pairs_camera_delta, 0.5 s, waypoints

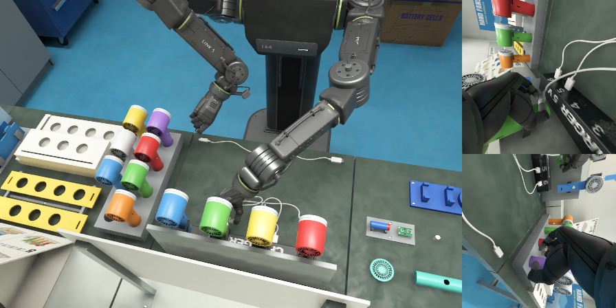R -99 -92 1035, -54 32 78, -24 82 -51, 13, tips 14 21 91, 14 58 92, 6 37 62, -8 33 56, -18 33 50. L -15 175 835, -1 96 29, 94 11 -32, 3, tips 17 -28 91, 16 -48 92, 5 -38 53, -8 -36 46, -18 -36 42. Base. Camera 1701, -10 -54 -83

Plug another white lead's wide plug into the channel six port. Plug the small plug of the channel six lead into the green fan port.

R: position x=+1 y=-1 z=+0 rotation rx=-0.1 ry=+0.0 rz=+0.0 thumb thumb_x=+0 thumb_y=+0 thumb_z=+0 middle middle_x=+0 middle_y=+0 middle_z=-1 ring ring_x=+0 ring_y=+0 ring_z=+0 little little_x=+0 little_y=+0 little_z=+0 | L: position x=-3 y=-9 z=+6 rotation rx=+2.0 ry=-4.9 rz=+3.7 grip=-3 thumb thumb_x=-3 thumb_y=-13 thumb_z=-8 index index_x=+2 index_y=+14 index_z=-9 middle middle_x=+0 middle_y=+0 middle_z=+0 ring ring_x=-1 ring_y=-1 ring_z=+0 little little_x=+0 little_y=+0 little_z=+0 | base forward=+0 left=+0 turn_left=+0.0
